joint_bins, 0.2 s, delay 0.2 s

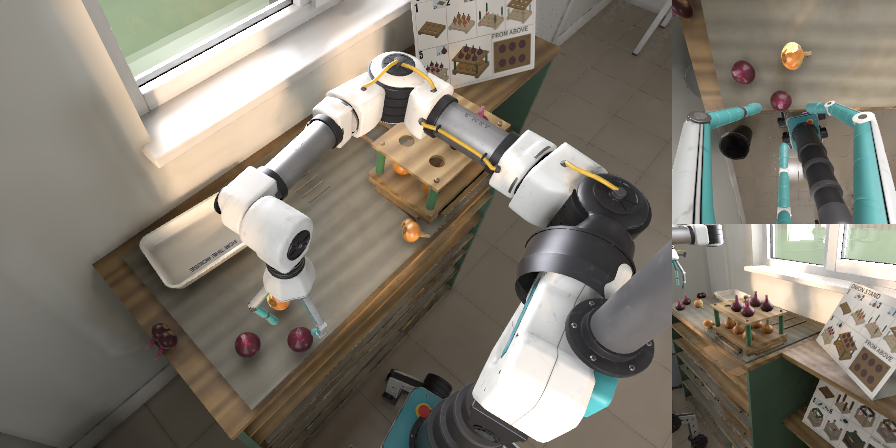R joints 94 16 -89 104 -87 91 40, 390 76 161, -1 0 -100, -68 -73 1, 77, tips 0 -45 200, 39 22 199, -39 23 199. Torso joints 361. Base. Camera 136 308 969, 32 -46 -83, -83 -56 -1

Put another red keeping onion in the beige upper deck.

126 128 126 128 125 126 128 113 128 128 128 128 128 128 128 128 128 128 128 128 128
